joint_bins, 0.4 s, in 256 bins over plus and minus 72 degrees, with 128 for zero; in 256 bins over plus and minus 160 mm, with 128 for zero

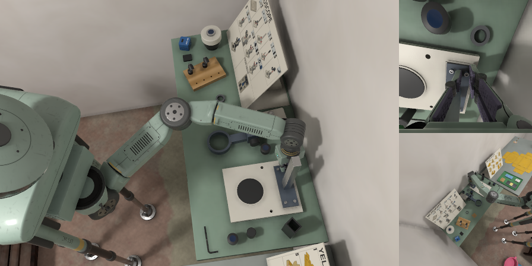R joints -60 104 102 66 68 82 -123, 806 272 51, 5 -8 -100, 87 49 0, 16. Torso joints 599. Base. Camera 708 -187 1295, -18 39 -90, 97 21 -10

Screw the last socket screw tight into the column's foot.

128 128 128 128 128 128 125 15 128 128 128 128
